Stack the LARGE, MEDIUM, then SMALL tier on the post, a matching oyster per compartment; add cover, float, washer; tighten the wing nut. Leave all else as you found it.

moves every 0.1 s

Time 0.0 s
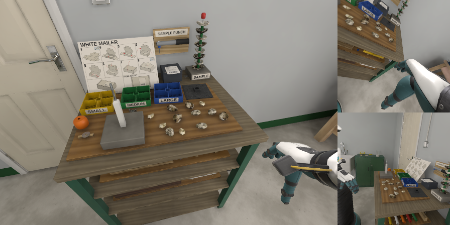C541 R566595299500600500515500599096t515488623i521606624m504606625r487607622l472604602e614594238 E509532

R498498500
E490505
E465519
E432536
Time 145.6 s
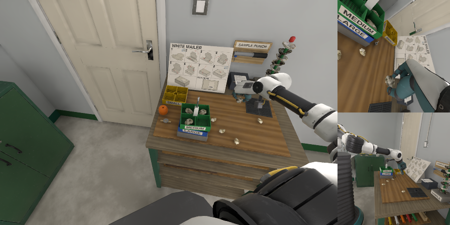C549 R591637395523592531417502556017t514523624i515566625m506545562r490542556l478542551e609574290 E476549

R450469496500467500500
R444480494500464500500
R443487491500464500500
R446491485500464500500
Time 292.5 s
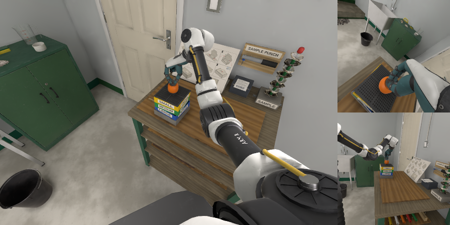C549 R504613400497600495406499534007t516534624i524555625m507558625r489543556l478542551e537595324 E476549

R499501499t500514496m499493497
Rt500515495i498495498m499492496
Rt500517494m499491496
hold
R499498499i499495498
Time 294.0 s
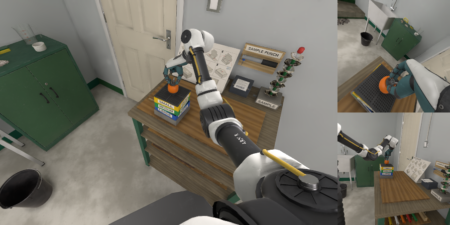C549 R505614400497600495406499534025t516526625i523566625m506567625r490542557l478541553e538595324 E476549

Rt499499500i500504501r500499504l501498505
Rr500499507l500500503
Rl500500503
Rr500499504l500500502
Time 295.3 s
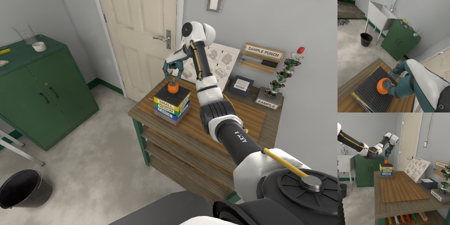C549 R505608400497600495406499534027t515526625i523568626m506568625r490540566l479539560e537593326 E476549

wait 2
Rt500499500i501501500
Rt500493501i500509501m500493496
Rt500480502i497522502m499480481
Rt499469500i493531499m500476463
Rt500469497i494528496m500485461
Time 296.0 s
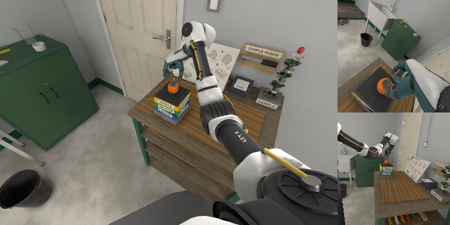C549 R505608400497600495406499534046t515508627i521589628m505549606r490540566l479539560e537593326 E476549

Ri494517496m501495470
hold
Rm501500493
hold
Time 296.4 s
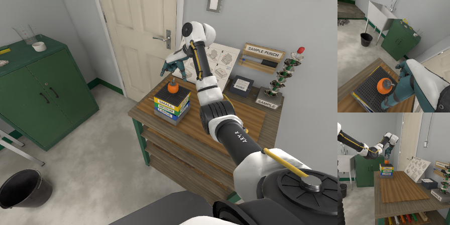C549 R505608400497600495406499534072t515488623i515606624m506544576r490540566l479539560e537593326 E476549

Rt500514501i500491502
R501497499501499500500t500517502i500488502
R504497500t500515501i500488501
R506497500501498499500t500510500i500489500
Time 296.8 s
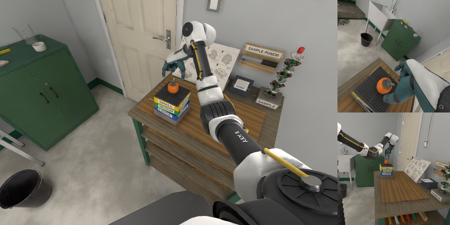C549 R505608401497600495406499533051t515503625i515594626m507544574r490540566l479539560e538593326 E476549

R507497500502498499500t500504500i500490500
R508497500502497499500t500504500i500496500
R508497500502497499500
R508497500502497499500t500512499i501490500m500499498r500500499l500500499
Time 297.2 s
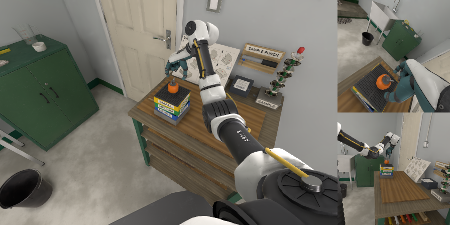C549 R508607401499600497405500530042t515508625i515586626m507544574r490540566l479539560e539592326 E476549

R507496500502498499500t500502500i500497500m500499500r500500501l501500500
R506497500502498499500t500514499i501484499m500500498r500501498l500500499
R504499500t500495500i500504500m500500501r500500501l500500501
R502506499
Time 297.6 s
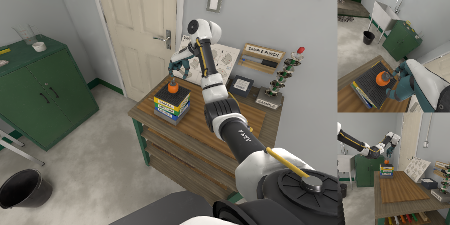C549 R511607402500600500404500528026t515518624i516575625m507544573r490540565l479539559e541591326 E476549

R501511499i499509500
R500512498
R501508499
R505504500
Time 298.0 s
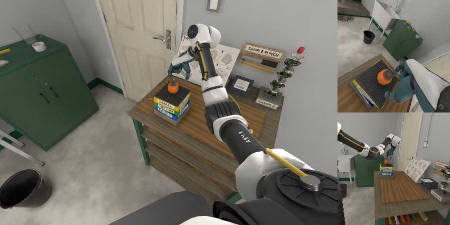C549 R511611402500600500404500528039t515510624i515584625m507543574r490540566l479539560e541593325 E476549

R509500501
R511498499
R511498496
R511499493
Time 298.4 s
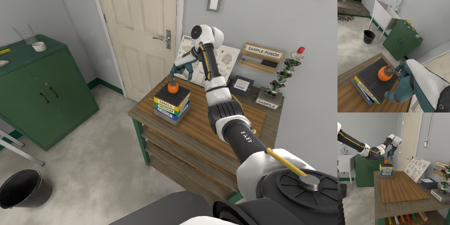C549 R515612402500600500404500527040t515510624i515586625m507543574r490540566l479539560e544593325 E476549

R511498491
R509498488i501497500
R506498487i501496500
R502499485i501495500
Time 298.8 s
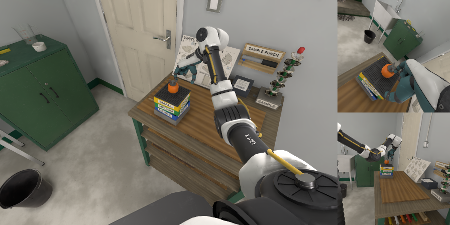C549 R519612399500600500404500528040t515510624i515586625m507543574r490540566l479539560e549596323 E476549

R498498485
R495499485i501496500
R492498487
R489499489
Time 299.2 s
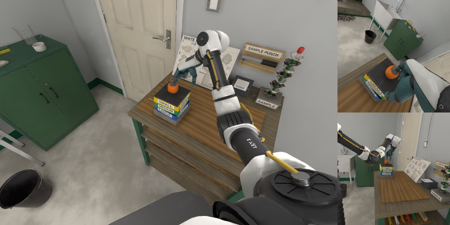C549 R517612394500600500404500528038t515510624i515581625m507543574r490540566l479539560e551599320 E476549

R487498493
R485499496i500502500
R485498499
R486498502i500504500
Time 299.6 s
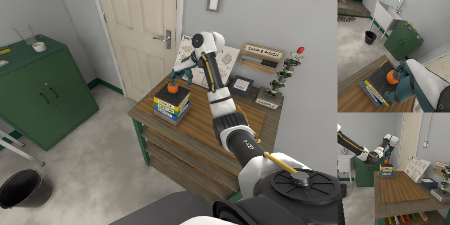C549 R513612393500600500404500528037t515510624i516580625m507543574r490540566l479539560e547601320 E476549

R489498505i499504501
R491499507i499505501
R494498509
R496498510i499503500
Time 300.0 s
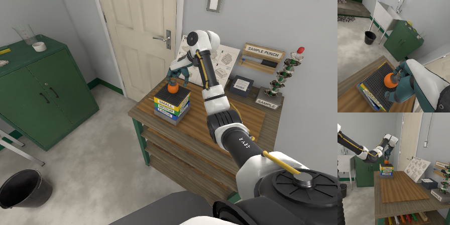C549 R509612395500600500404500527039t515510624i515584626m507543574r490540566l479539560e543599322 E476549

R499498512i499502499
R502498512
R505498511
R507498509
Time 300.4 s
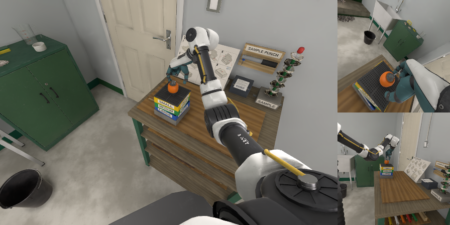C549 R510612401500600499404500527039t515510624i515585625m507543574r490540566l479539560e541595325 E476549

R510498506
R511498503
R510498501
Ri500499500
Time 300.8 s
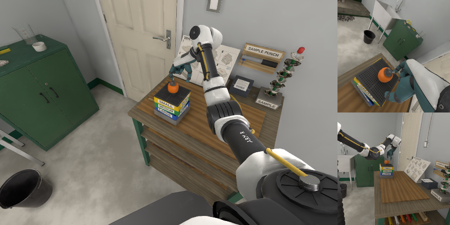C549 R514612403500600500404500527041t515510624i515587625m507543574r490540566l479539560e543593326 E476549

R502498499i500498500
Ri500497500
Ri500496500
hold
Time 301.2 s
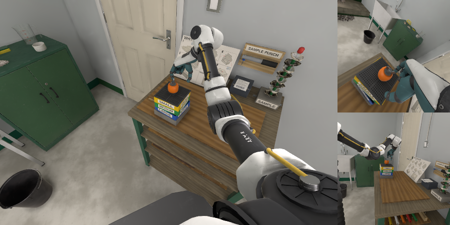C549 R514612403500600500404500527040t515510624i515587625m507543574r490540566l479539560e543593326 E476549

Ri500496500
Ri500496500
R500498498
R501498498i500496500
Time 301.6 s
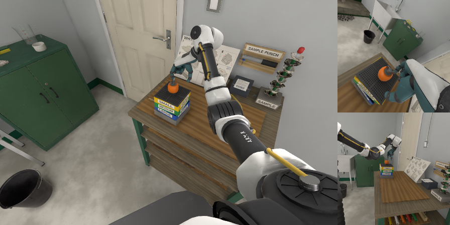C549 R514612403500600500404500527039t515510624i515585625m507543574r490540566l479539560e543593325 E476549

R505498497
R510498495
R512498492i499497500
R510498489
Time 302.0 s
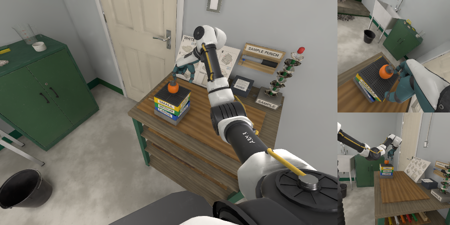C549 R517612402500600500404500528039t515510624i515584625m507543574r490540566l479539560e547594325 E476549

R506499487
R503499485
R499499484i501497501
R496498485500499500500
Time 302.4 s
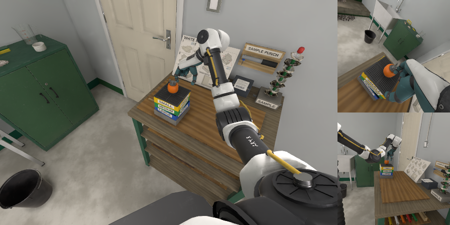C549 R519612397500600500404500528039t515510624i514583625m507543574r490540566l479539560e551597322 E476549

R493498487i502498501
R490499489
R487498491i501502500
R486498494
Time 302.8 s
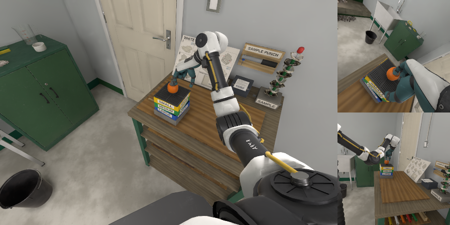C549 R516612393500600500404500527037t515510624i515580626m507543574r490540566l479539560e550600320 E476549

R486498498i501504499
R486499501i500505499
R488499504
R490499506i500505500
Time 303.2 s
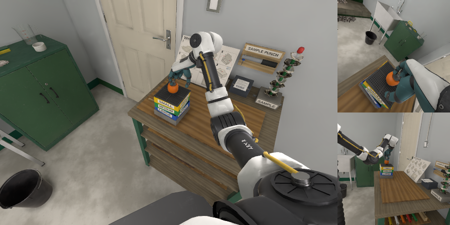C549 R511613394500600500404500527038t515510624i516583625m507543574r490540566l479539560e546600321 E476549

R492498508i500504500
R495498510i499504500
R498498511
R501498512
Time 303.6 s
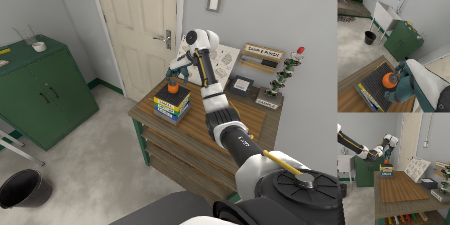C549 R509613398500600500404500527040t515510624i516585625m507543574r490540566l479539560e542597323 E476549

R504498511i499501500
R506498510
R509498508
R510498505
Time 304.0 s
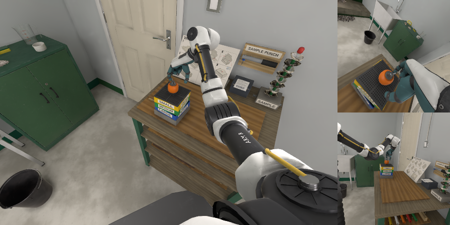C549 R511613402500600500404500527040t515510624i516586625m507543574r490540566l479539560e541594325 E476549

R512498502i499499500
R512498499
R512498495i499497500
R511498492
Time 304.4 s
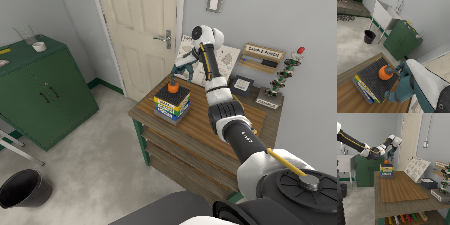C549 R515613403500600500404500527041t515510624i515587625m507543574r490540566l479539560e545593325 E476549

R509498489i499496500
R507498488i500495500
R504498486
R501499485i501495500
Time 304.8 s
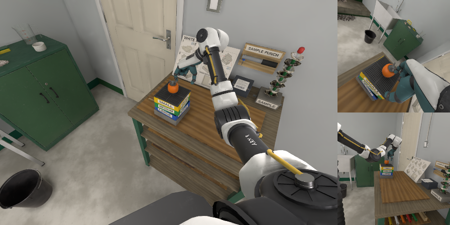C549 R519613399500600500404500527040t515510624i514586625m507543574r490540566l479539560e549596323 E476549

R497499485500500500500i501495500
R494499486
R491498487
R488498490i501500500
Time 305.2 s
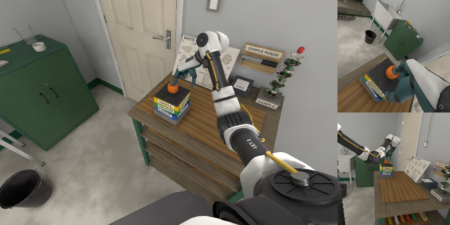C549 R517613394500600500404500527037t515510624i514580625m507543574r490540566l479539560e551600320 E476549

R486498494
R485499497i501503500
R486499500i501504500
R488499503i501505500
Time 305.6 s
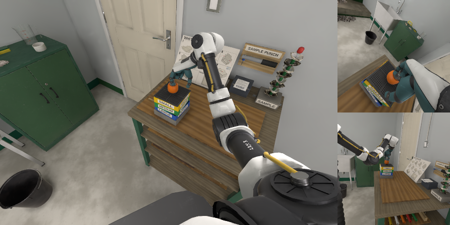C549 R513613393500600500404500527037t515510624i515580625m507543574r490540566l479539560e547601320 E476549

R490498506i500505500
R492498507
R496498505i499504500
hold
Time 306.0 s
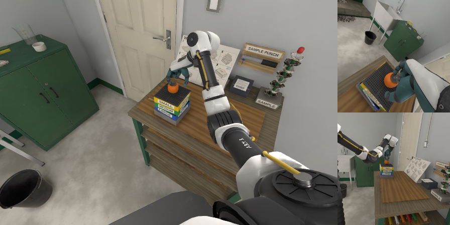C549 R509613396500600500404500527039t515510624i516584625m507543574r490540566l479539560e544599322 E476549

Ri499503500
hold
Ri499501500
R499498499i499500500
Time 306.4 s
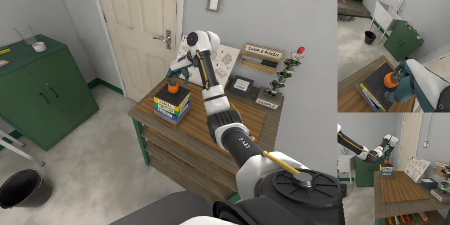C549 R510613396500600500404500527040t515510624i515586625m507543574r490540566l479539560e543599322 E476549

R498498503i499499500
R497498508
R499498511
R502498511
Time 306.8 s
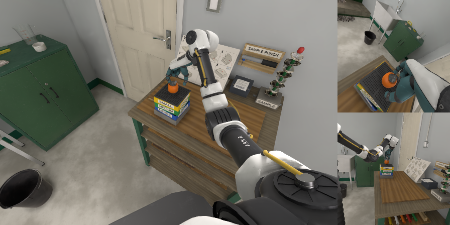C549 R509613399500600500404500527039t515510624i515584625m507543574r490540566l479539560e542597323 E476549

R506498510i500501500
R508498509
R510498507
R511498504i499500500
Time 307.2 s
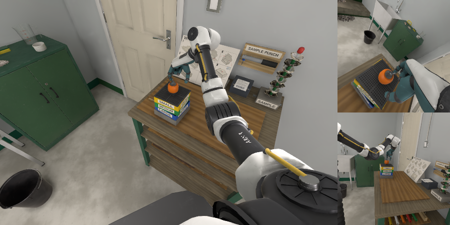C549 R512613402500600500404500527040t515510624i515586625m507543574r490540566l479539560e542593325 E476549

R512498500i499499500
R512498497i499498500
R512498493
R510498491i500497500
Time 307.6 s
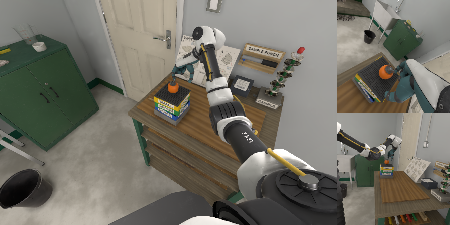C549 R516613402500600500404500527040t515510624i515587625m507543574r490540566l479539560e546593325 E476549

R508499488i500496500
R506499486
R502499485
R499498485i501496500
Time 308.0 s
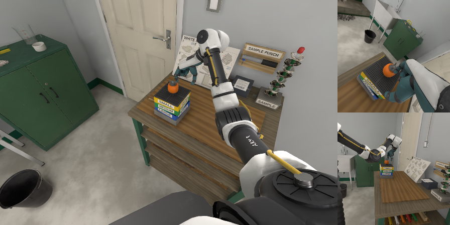C549 R519613398500600500404500527040t515510624i514585625m507543574r490540566l479539560e550597322 E476549

R495498486i501496500
R492498487
R489499489
R487499492i502500500
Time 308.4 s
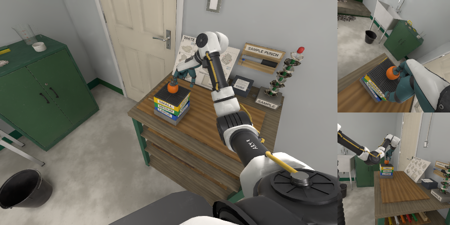C549 R516613394500600500404500527037t515510624i514581625m507543574r490540566l479539560e551600320 E476549

R486499495i502502500
R485498499
R486498502i500504501
R488498505i499504501
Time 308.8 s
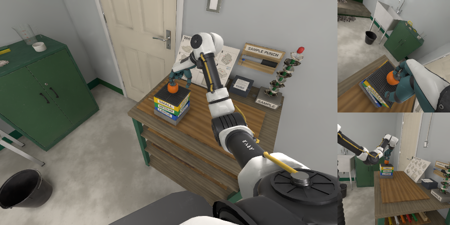C549 R512613393500600500404500527037t515510624i516581625m507543574r490540566l479539560e547601320 E476549

R491499507i499504500
R493498509i499504500
R496498510
R499498511i499504500
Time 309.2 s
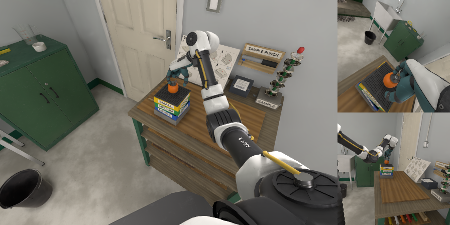C549 R509613397500600500404500527039t515510624i516584626m507543574r490540566l479539560e542598322 E476549

R502498512i499503499
R505498511
R507498509
R509498506
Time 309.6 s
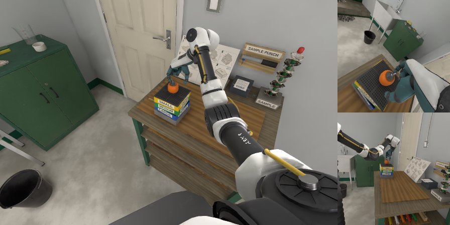C549 R511613401500600500404500527040t515510624i515586625m507543574r490540566l479539560e541594325 E476549

R507498503i499500500
hold
R499495499i499498500
R496492498i499497500
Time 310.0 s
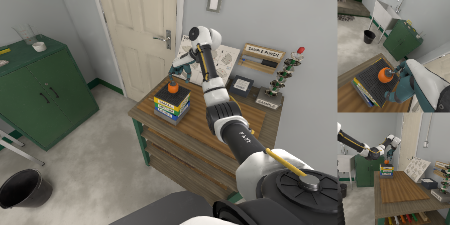C549 R512613403500600500404500527041t515510624i515587625m507543574r490540566l479539560e542593325 E476549

R495485497
R496480496i500497500
R497483496
Ri501500500
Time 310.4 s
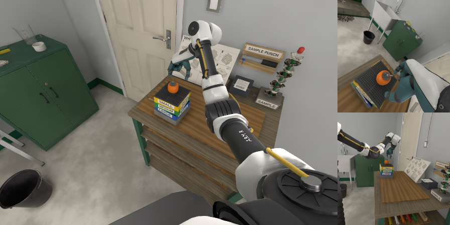C549 R511608402500600500404500527039t515510624i514584625m507543574r490540566l479539560e541592326 E476549

R499497498
hold
hold
R499498498
R498499497
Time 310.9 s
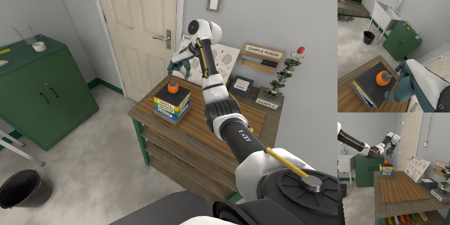C549 R511607402500600500404500527039t515510624i515584625m507543574r490540566l479539560e541592326 E476549

R497499496
R497499495
R497499495
R498500496
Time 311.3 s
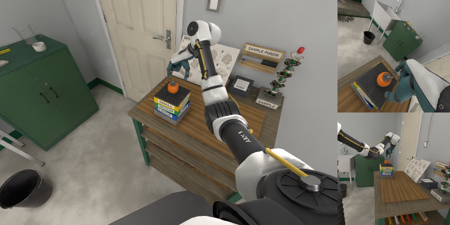C549 R510607401500600500404500527039t515510624i515584625m507543574r490540566l479539560e541593326 E476549

R498505497
R499511498
R499513498
R500510499
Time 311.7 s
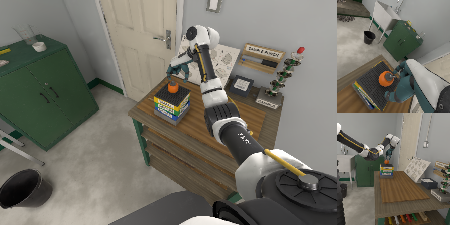C549 R510612401500600500404500527039t515510624i515584625m507543574r490540566l479539560e541594325 E476549

R503505501
R506501504
R509498505
R510498503
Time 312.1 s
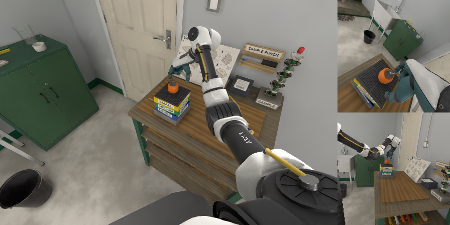C549 R512613402500600500404500527040t515510624i515586625m507543574r490540566l479539560e542594325 E476549

R510498500
R511498497i499498500
R511498494
R510498491
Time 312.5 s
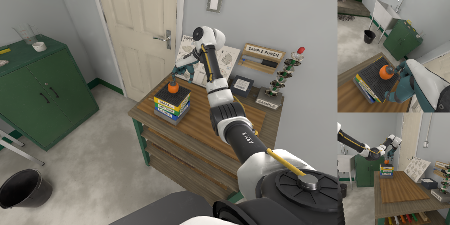C549 R516613402500600500404500527040t515510624i515587625m507543574r490540566l479539560e545594325 E476549

R508498489i500496500
R506498488
R503499486i501495501
R499498486i501495501
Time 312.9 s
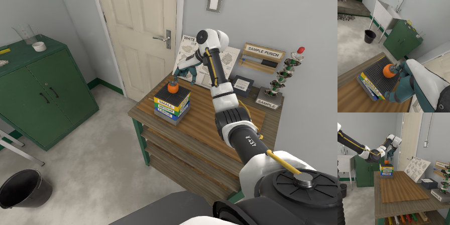C549 R518613398500600500404500527040t515510624i514585625m507543574r490540566l479539560e550597322 E476549

R496499486i501495501
R494498487
R491499489
R489498492500500500500
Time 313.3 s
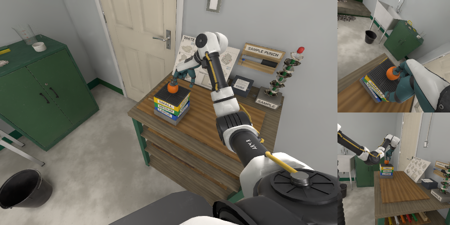C549 R517613394500600500404500527037t515510624i515580626m507543574r490540566l479539560e551600320 E476549

Ri501502499
R496498497i501503499
R501496499i500504499
R503492500i500505500
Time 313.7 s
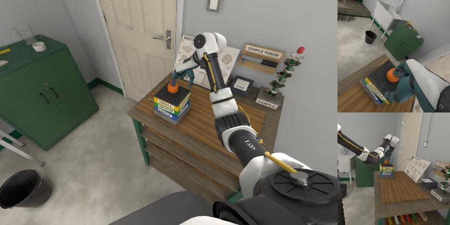C549 R515613393500600500404500527038t515510624i516582625m507543574r490540566l479539560e550601320 E476549

R504484501i500505500
R503480500i500502500
R501483499
hold
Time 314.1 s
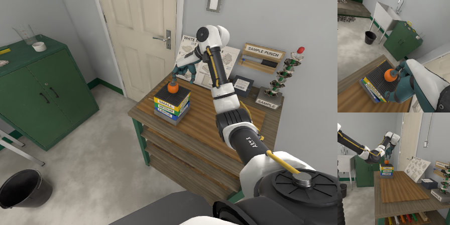C549 R516607394500600500404500527039t515510624i516585625m507543574r490540566l479539560e550598322 E476549

hold
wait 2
Rt502515500i506498500m499493498r500498506
Rr500502510
Ri504498500m499493499r499502510
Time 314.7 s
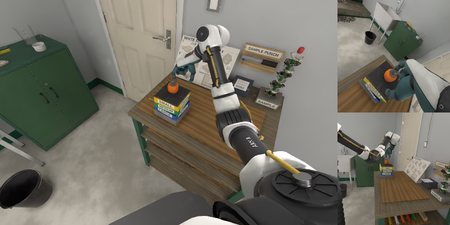C549 R516607394500600500404500527031t516516625i519584625m506540574r490539570l479539560e550598322 E476549

Rm500497501r499504510
Rr499505510
Rr499506510
Rr499507510
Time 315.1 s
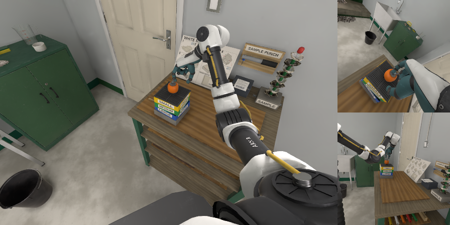C549 R516607394500600500404500527019t517524624i521583625m506535574r489544583l479539560e550598322 E476549

Rr500506509
Rr500504507
Rr500502506
Rr500501505
